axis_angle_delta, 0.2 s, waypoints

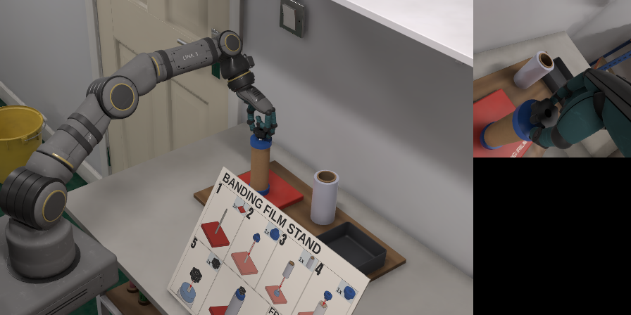R 621 -96 1053, 0 0 -100, 2 -100 0, 23, tips 13 15 104, 13 63 105, 5 37 62. Camera -574 -1113 2050, 61 56 -57, 68 -73 2

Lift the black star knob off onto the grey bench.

position: 0.0 0.0 0.0; gripper: 1.9; thumb: 0.0 0.3 0.0; index: 0.0 -0.2 0.0; middle: 0.0 0.0 0.0
